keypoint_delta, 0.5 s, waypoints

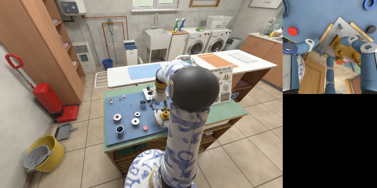R 112 550 458, 1 100 -1, 94 -1 33, 51, tips 0 -34 147, 29 16 147, -29 17 147. Base. Camera 685, 0 68 73, 100 0 0

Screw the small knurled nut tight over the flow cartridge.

R359574515502499481492501520t500500500i500501500m499500500 B500500500
